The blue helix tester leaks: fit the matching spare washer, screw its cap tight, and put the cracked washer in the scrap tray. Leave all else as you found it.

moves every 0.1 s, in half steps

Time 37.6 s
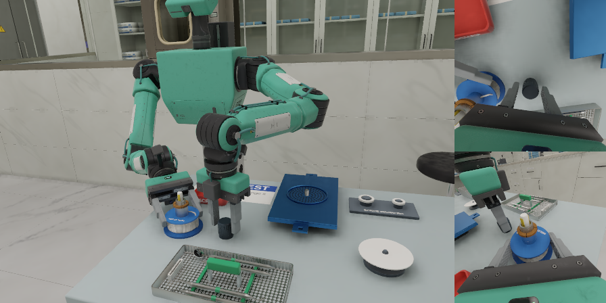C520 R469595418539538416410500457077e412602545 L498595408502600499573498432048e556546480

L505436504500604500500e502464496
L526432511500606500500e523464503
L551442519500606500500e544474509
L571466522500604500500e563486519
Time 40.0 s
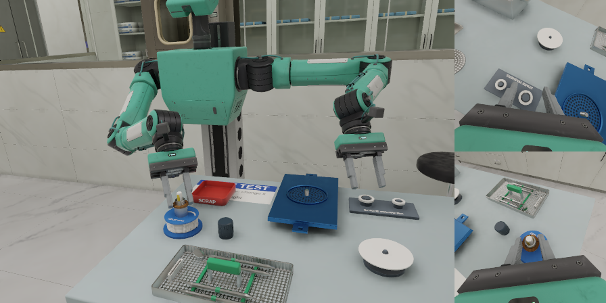C520 R469585417521569431404500471035e407576528 L584586429502574433400500497054e628532545

hold
R499498502500500500496
hold
hold
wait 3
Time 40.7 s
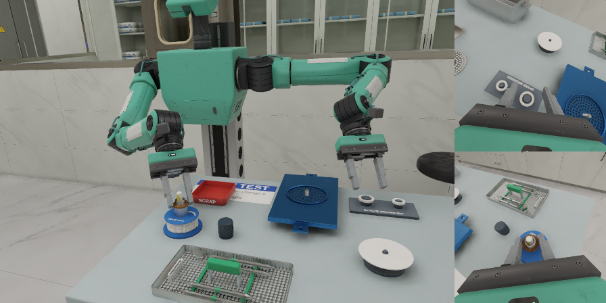C520 R469585417521570431404500471035e408576528 L584586429502572431400500497054e628531546

L500506511
L501514520503500499495
L501528518
L500536511500500500495
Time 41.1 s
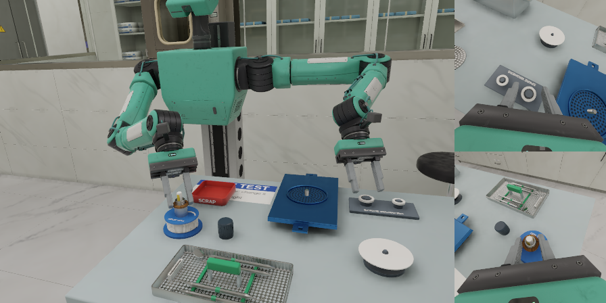C520 R469585417521570431404500471035e408576528 L584591432502573431400500497046e628531547

L498536506
L500528504
L498514504
hold
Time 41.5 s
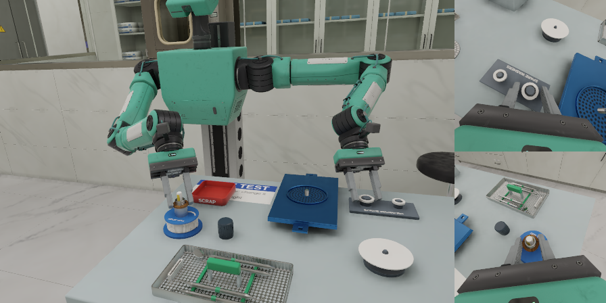C520 R469585417521570431404500471035e408576528 L584596432502573431400500497046e628531547

hold
L499496502500500500486
hold
hold
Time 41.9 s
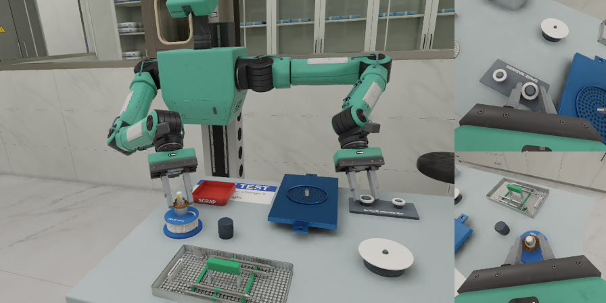C520 R469585417521570431404500471035e408576528 L584596432502573431400500497035e628531547

hold
hold
L499498502500500500496
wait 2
R497484501e494482493 L499480502
R497466503e482464486 L495462502
R495442507e470444479 L480436501
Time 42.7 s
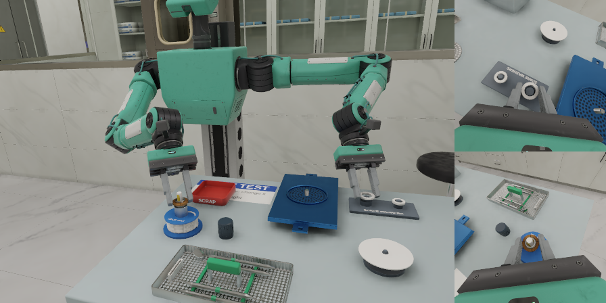C520 R469582417521569431404500471035e406572526 L584593432502573431400500497035e628531547

R489436517e456438480 L464420498
R470462546e432468498 L439414495
R455506573500502500500 L421422492501502498500
R455556573 L402444490501506498500
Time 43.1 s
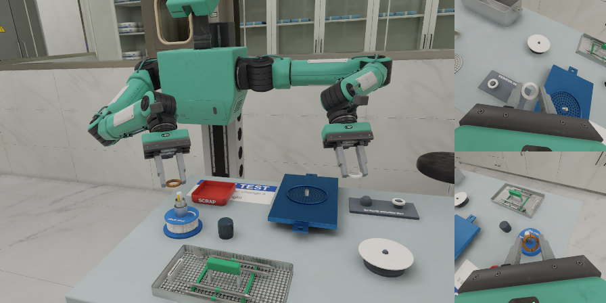C520 R464575425520569431404500472035e392567527 L573577430502573432400500498035e627532542

R466586557502504501500 L393466487500508500500
R472594547 L389486487499510502500
R476586544 L385494486497512501500
R483562530 L384498487498512499500
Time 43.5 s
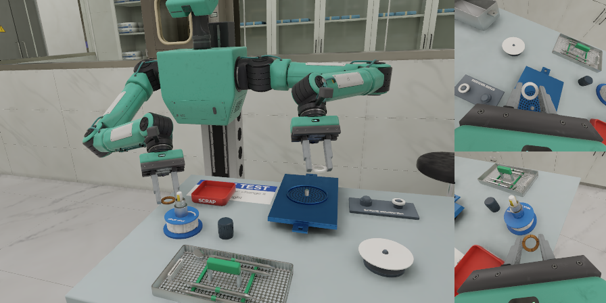C520 R458594435519570431404499473035e383580535 L550573427497573431400500504035e620536527

R494540515501500498510 L383496489500512500500e448514421
R498520506501500498508 L384498487500512500500e440510419
L386498488500512500500
R497500501 L383498489499512502500
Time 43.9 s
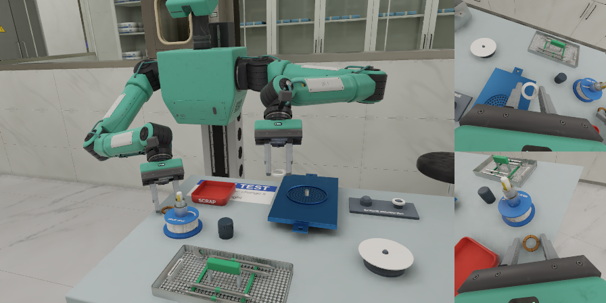C520 R457599437520569431404501473043e382583538 L526573424491573432401501513035e608539511

L384496487499512502500
L384498487500512500500
L384498487500512500500
L383498489500510500500
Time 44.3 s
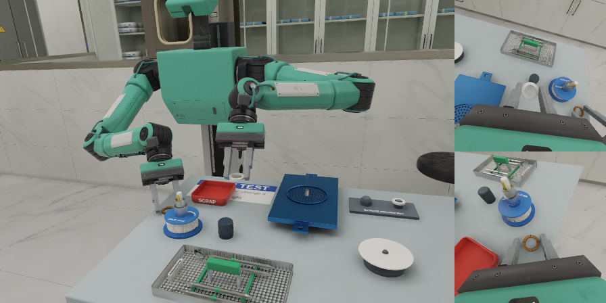C520 R457599437520569431404501473043e382583538 L505573421486573433402500521035e592542497

L386498488499510502500
L388504489497510501500
L394508489498510499500e418504458
L419510493500508500500
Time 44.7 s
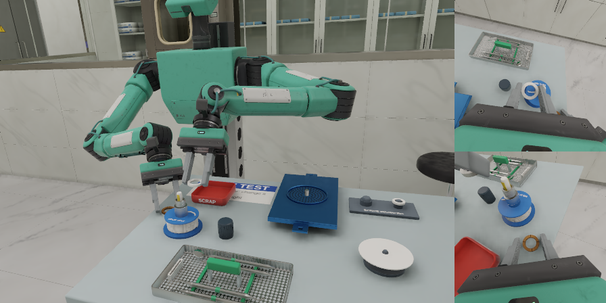C520 R457599437520569431404501473043e382583538 L478574417481573434404500528035e575544487

L448506496
L477504499
L491500501500502500500
hold
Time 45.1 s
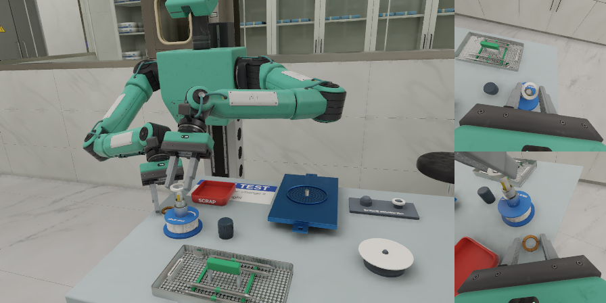C520 R457599437520569431404501473043e382583538 L471575416479573434405500530035e569544484

hold
hold
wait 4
L499508502
L499522502
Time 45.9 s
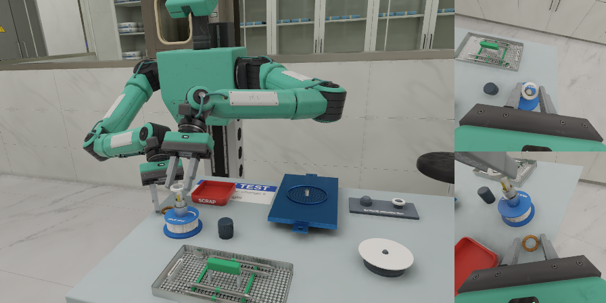C520 R457599437520569431404501473043e382583538 L471576416479573435405500531035e569544484

L499530502
L501530503
L501526503
L499520502
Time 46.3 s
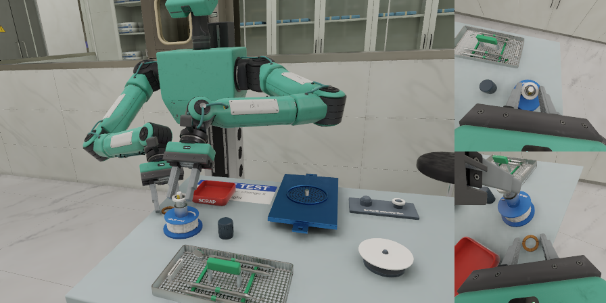C520 R457599437520569431404501473043e382583538 L472582416479573435405500531035e569547485

L497516501
L499516502
L499514502
L499510502
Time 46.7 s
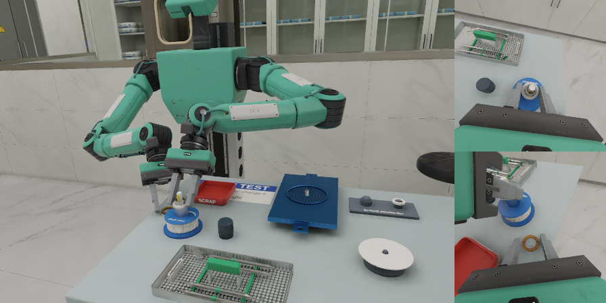C520 R457599437520569431404501473043e382583538 L472586416479573435405500531035e569549485

hold
hold
L499498502500500500500
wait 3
L499500502500500500520
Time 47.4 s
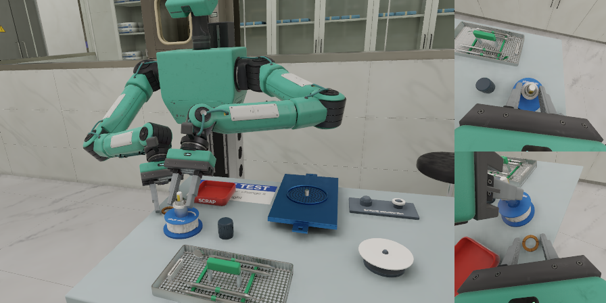C520 R457599437520569431404501473043e382583538 L472586416479572434405500531035e569549485

L499502502
L499504502
hold
R499494502 L498492504503500499500
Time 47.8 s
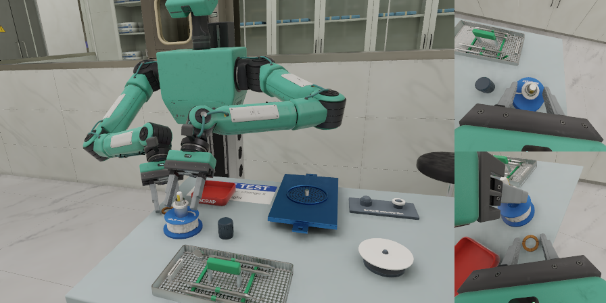C520 R457599437520569431404501473043e382583538 L472587416479573434405500531055e569549485

R499478502 L498478504505500498500
R499450502 L501458503510500496500
R499416502 L510438502520500493500
R502394501497500501508 L522434498528500490503
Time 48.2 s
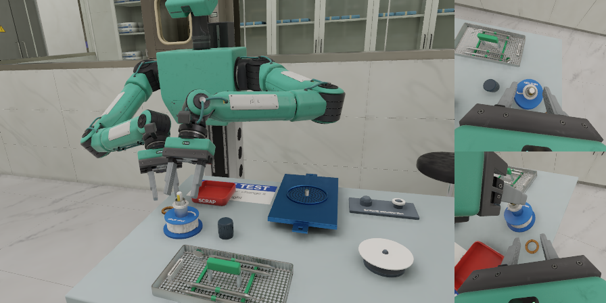C520 R457587437519569431404500473043e382579535 L473578416482580443405500531055e568545484

R505382498492496499500 L541460489534500490500
R510394491485492494521 L555486481537502489503
R515422484476488490500 L563498478538502487500
R520462478468486489520 L562498480536500486500
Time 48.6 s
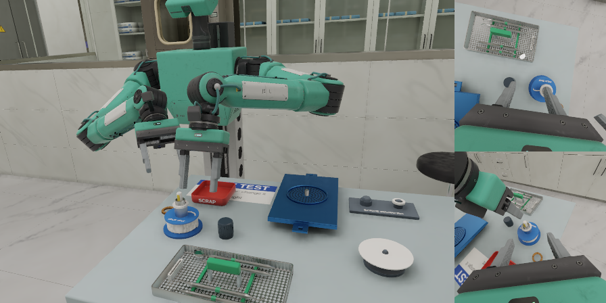C520 R460568434527559424406500467081e381572531 L485574412489593466405500531060e567539483

R521500474464484488500 L562500480538500487500
R522536472467486486508 L558506480538500487503
R520572472476490490500 L547522487535500488500
R516584476485494494500 L532536496531500489500
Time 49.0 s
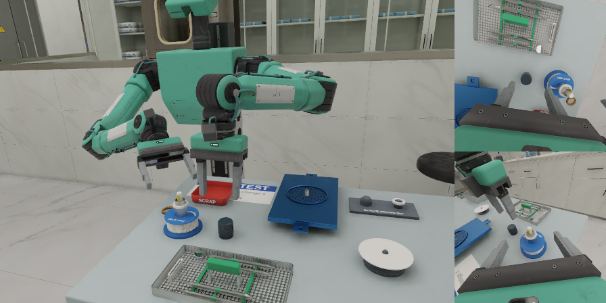C520 R464578428537541417409500459099e382581536 L496578408497600492405500531063e561537481

R510568485491496496500 L516540502523500492500
R503540493 L504530506513500495500
R501516498
R499504502500500500503
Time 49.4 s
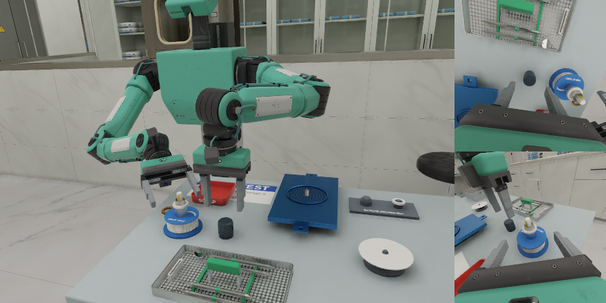C520 R466586426539538416409499458099e384587539 L498583408500600500405500531063e556539480

L499498502
L499498502500500500500
hold
hold
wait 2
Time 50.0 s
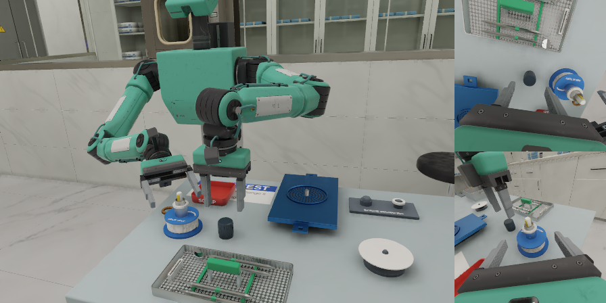C520 R465586426539538416409499458102e384587539 L498583408500600500405500531063e556539480

hold
R504506491498500499500 L499514502500500500494
R511514479498500499496 L502532501500500500488
R515526469 L502546501e496516500
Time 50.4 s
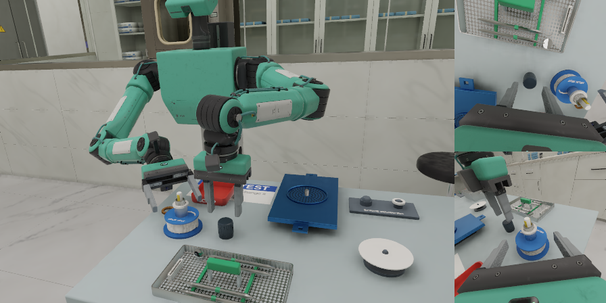C520 R467588423539537416409500458098e386587538 L498588408500600501405500531051e556540480

R515528467 L502546501500500500497
R513526473 L499540502
R510520480 L498532504
R504512491 L498518504
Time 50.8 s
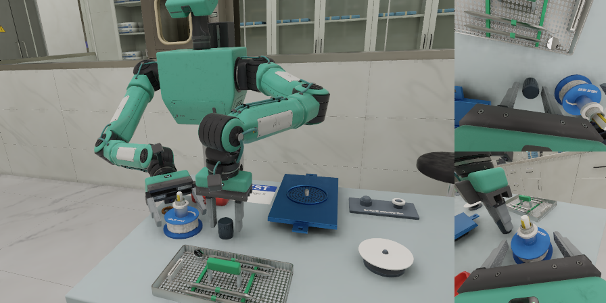C520 R469594417539538416409499458098e392587536 L498596408500600501405500531048e556544480

R503502499499500497497
hold
R498498504500500500460 L498496504498500499479
R497498503500500500460
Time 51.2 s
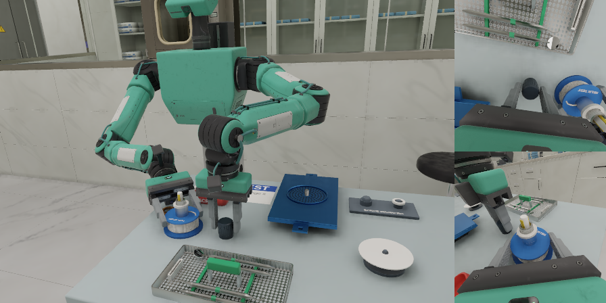C520 R470594417539537416409500458077e393587536 L498596408500600500405500531032e556544480

R499498502500500500460 L499498502
R499498502500500500490
R499498502500500500490
R499498502500500500490
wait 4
L499494502
L499490502500492500500
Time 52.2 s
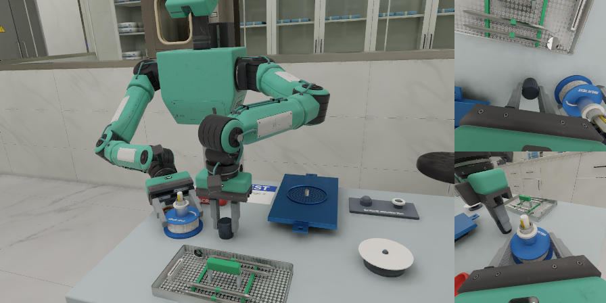C520 R470594417539537416409500458077e393587536 L498596408500600500405500531032e556544480

L499482502500454500500
L498474504501414498500
L500466504501394498500e491488494
L499458502501388498500e493484497
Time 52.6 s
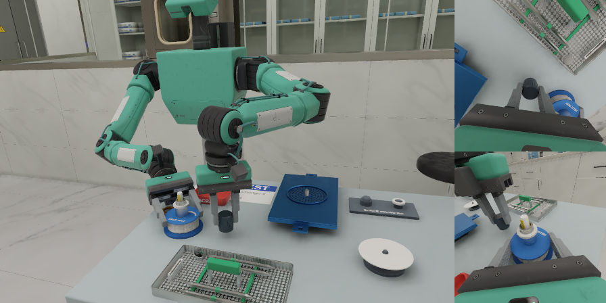C520 R470594417539537416409500458077e393587536 L498591408500600500404500471032e556543480

L499450502501388498500e491482496
L499448502503388499500e487482495
L499446502503388499500
L499446502502386496500
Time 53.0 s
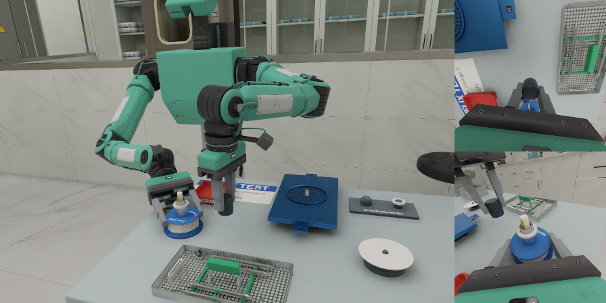C520 R470594417539537416409500458077e393587536 L498580408500600500456500410032e556539480

L496448505502388496500
L489450506501388498500
L478454511501388498500e480484496
L468462515501388498500e474486494
